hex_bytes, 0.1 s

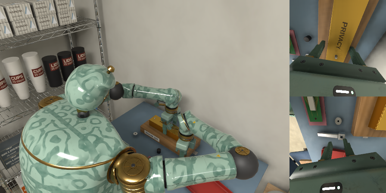R 171 776 676, 0 100 -1, 46 1 89, 34. L 129 787 882, 0 100 0, 68 0 74, 78. Base. Camera 1714, -1 55 84, 100 1 0

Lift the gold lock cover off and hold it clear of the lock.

800800800800800800AFB80080080080080080049F800800800
